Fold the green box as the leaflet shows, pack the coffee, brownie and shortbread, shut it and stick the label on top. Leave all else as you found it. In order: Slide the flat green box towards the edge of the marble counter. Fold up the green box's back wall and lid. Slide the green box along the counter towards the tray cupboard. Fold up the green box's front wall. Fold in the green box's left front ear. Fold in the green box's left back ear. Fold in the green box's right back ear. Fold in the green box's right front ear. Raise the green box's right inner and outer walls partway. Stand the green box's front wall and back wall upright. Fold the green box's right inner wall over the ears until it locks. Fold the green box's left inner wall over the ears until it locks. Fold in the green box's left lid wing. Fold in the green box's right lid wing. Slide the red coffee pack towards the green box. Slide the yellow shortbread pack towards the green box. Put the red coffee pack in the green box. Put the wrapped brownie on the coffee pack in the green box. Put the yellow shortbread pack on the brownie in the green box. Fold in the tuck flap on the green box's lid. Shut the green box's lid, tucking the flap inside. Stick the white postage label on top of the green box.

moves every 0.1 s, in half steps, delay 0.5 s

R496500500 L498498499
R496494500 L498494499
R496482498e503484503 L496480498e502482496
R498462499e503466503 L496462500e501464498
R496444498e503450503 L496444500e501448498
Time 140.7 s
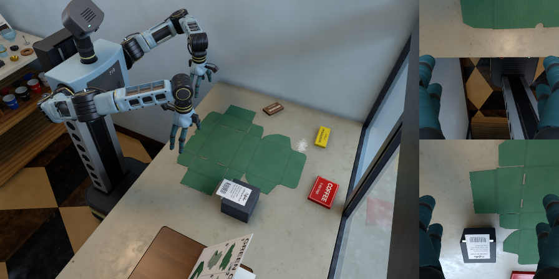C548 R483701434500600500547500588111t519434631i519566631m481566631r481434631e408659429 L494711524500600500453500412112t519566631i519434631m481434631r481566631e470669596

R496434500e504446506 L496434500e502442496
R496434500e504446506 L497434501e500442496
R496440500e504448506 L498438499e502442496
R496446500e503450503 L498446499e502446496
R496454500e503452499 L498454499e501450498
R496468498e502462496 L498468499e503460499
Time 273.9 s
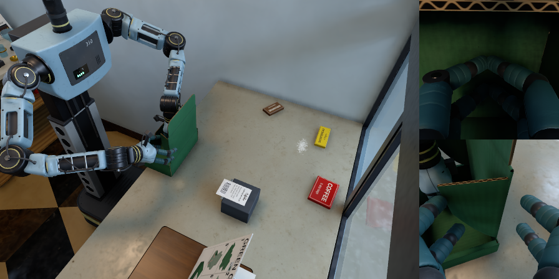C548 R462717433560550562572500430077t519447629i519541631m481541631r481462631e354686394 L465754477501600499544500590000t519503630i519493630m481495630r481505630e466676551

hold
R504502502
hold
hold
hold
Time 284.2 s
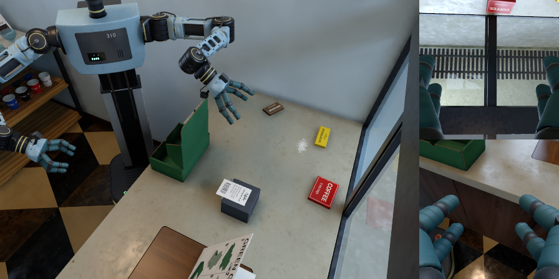C548 R371717422587550496495500400064t519460631i519540631m481540631r481460631e284678489 L529668435573557463546500589112t519566631i519434631m481434631r481566631e519646526

B497523445
B497521451
B498518458
B498515464
B498511472
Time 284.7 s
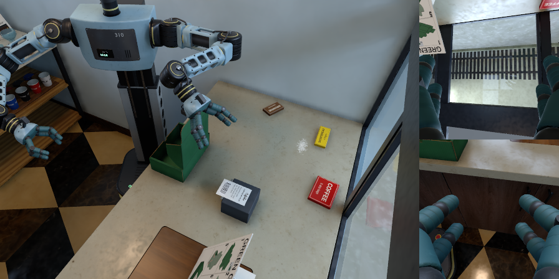C548 R353717437582550472468500405064t519460631i519540631m481540631r481460631e287678525 L508668406560557444568500573112t519566631i519434631m481434631r481566631e523646497

B499508480
B499505487
hold
hold
hold
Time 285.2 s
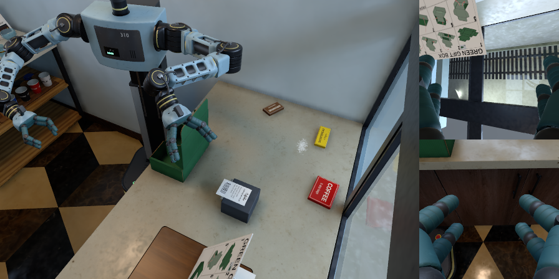C548 R344717449576550458452500412064t519460631i519540631m481540631r481460631e294678547 L491668392549557435580500560112t519566631i519434631m481434631r481566631e521646478

Lt500502499i500499499m500499499r500502499 B500500499
Lt500509496i500491496m500491496r500509496
Lt500519489i500481489m500481489r500519489
Lt500523485i500476485m500476485r500524485
Lt500519486i500480485m500480485r500520485
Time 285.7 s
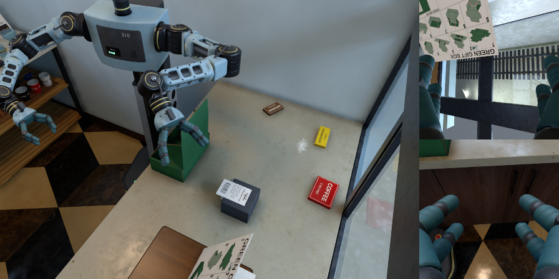C548 R341717452574550455448500414064t519460631i519540631m481540631r481460631e296678553 L486668389546557432582500557112t519566631i519434631m481434631r481566631e520646474

Li500488490m500488490r500512490
hold
hold
hold
L552508516500494500500t500494504i500506504m500505504r500494504
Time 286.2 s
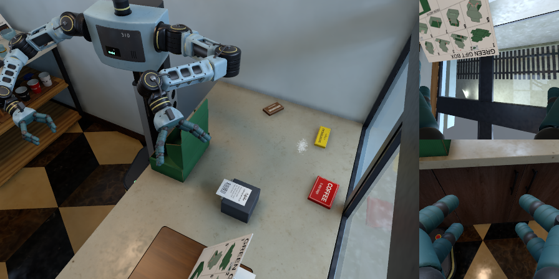C548 R341717452574550455448500414064t519460631i519540631m481540631r481460631e296678553 L486668389546557432582500557112t519584621i519417623m481417623r481583622e520646473

L603518530502490501500
L646528540501486503500t500494504i500506504m500506504r500495504
L659530546503484503500t500499501i500502501m500502501
L660530544503484503500m500503502
L656530542504482502500r500499500
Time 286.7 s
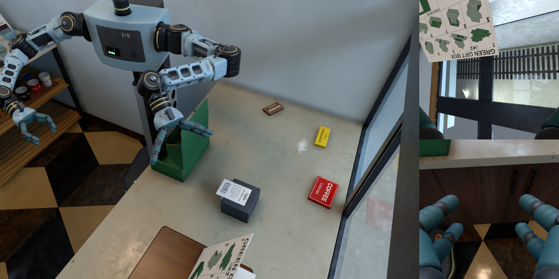C548 R341717452574550455448500414064t519460631i519540631m481540631r481460631e296678553 L486668389546557432582500557112t519594613i519406613m481406613r481594613e520646473

L653528544504482502500
L655528544502482501500
L657528545502484501500
L657530545502484501500e520514574
L657530545503484503500e511516564
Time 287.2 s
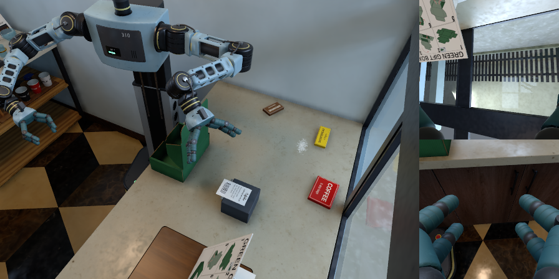C548 R341716452574550455448500414064t519460631i519540631m481540631r481460631e296678553 L513673396551559437577501564112t519587618i519414619m481412618r481587618e533650489

L655530544503484503500
L655528544501484503500
L655530544502482501500
L655528544502482501500
L655528544502484501500
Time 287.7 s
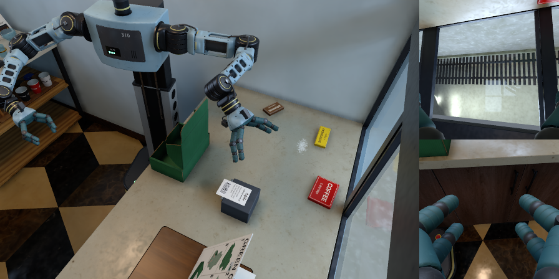C548 R341717452574550455448500414064t519460631i519540631m481540631r481460631e296678553 L546679405557561445569501572112t519587618i519414619m481413618r481585619e540654507

L655528544502484501500e499504497
L647526543502484501500e498504484
L603516530
L554506517
hold
